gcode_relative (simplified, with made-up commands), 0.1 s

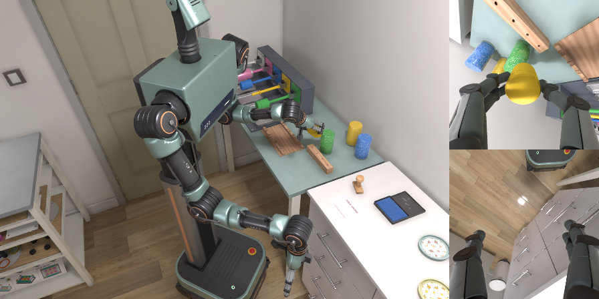R 508 -247 931, 0 0 -100, 0 100 0, 126, tips 0 -75 146, 12 74 147, -12 74 147. L 361 389 1014, 24 60 -76, -97 9 -23, 42, tips 0 30 145, 12 -29 146, -12 -30 146. Base. Camera 659 -782 1976, -42 62 -66, 87 48 -10

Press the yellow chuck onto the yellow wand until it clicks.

T2 G91 G1 X-17.7 Y8.7 Z1.5 A3.9 B-0.9 C-0.3 S27.7
